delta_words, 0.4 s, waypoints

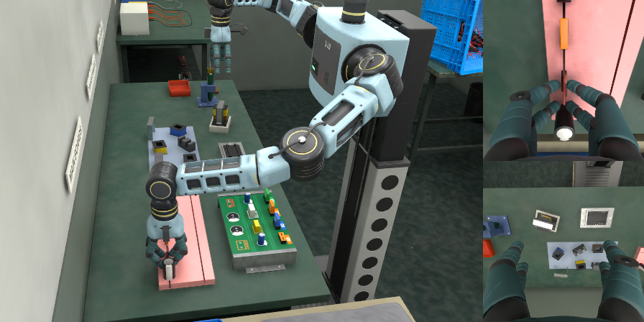R -51 549 1520, 0 100 0, 19 0 -98, 112, tips 19 -66 131, 19 66 131, -19 66 131, -19 -66 131. L -145 788 831, 0 100 0, 98 0 18, 8, tips 19 12 131, 19 -13 131, -19 -13 131, -19 11 131. Base. Camera 826, 2 52 85, 100 -4 0

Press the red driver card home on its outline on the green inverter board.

R right 0 L up 1 away 1 close 8t500494500i500506500m500506500r500494500 B500500500
